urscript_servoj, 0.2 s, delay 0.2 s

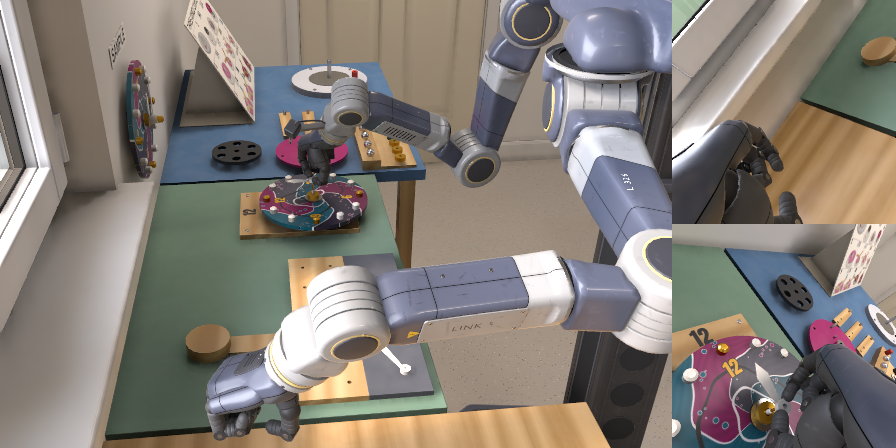R joints 8 18 -28 102 -29 -106 66, 467 -214 63, 0 0 -100, 54 -84 0, 4, tips 19 33 107, 18 58 108, 6 45 63, -10 43 56, -22 42 51. L joints 87 78 -85 72 99 -61 -38, 477 514 141, -1 0 -100, -95 30 0, 12, tips 17 -28 106, 17 -66 108, 6 -43 74, -10 -40 66, -21 -39 59. Torso joints 595. Base. Camera 358 1080 760, 4 -85 -52, -100 -5 -1
servoj([0.1466, 0.3174, -0.4875, 1.7722, -0.4983, -1.8470, 1.1456]) # right
rq_move(246) # right
set_thumb([0.019, 0.033, 0.107]) # right
set_index([0.018, 0.058, 0.108]) # right
set_middle([0.006, 0.045, 0.063]) # right
set_ring([-0.010, 0.043, 0.056]) # right
set_little([-0.022, 0.042, 0.051]) # right
servoj([1.5136, 1.3562, -1.4809, 1.2651, 1.7218, -1.0602, -0.6647]) # left
rq_move(223) # left
set_thumb([0.017, -0.028, 0.106]) # left
set_index([0.017, -0.066, 0.108]) # left
set_middle([0.006, -0.043, 0.074]) # left
set_ring([-0.010, -0.040, 0.066]) # left
set_little([-0.021, -0.039, 0.059]) # left
set_torso([0.595])
set_base([0.000, 0.000, 0.0000])

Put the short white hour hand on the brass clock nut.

servoj([0.1461, 0.3119, -0.4889, 1.7672, -0.5003, -1.8385, 1.1473]) # right
rq_move(255) # right
set_thumb([0.020, 0.045, 0.101]) # right
set_index([0.021, 0.046, 0.100]) # right
set_ring([-0.010, 0.042, 0.056]) # right
servoj([1.5143, 1.3562, -1.4807, 1.2660, 1.7218, -1.0608, -0.6645]) # left
rq_move(222) # left
set_index([0.017, -0.066, 0.107]) # left
set_base([0.000, 0.000, 0.0001])
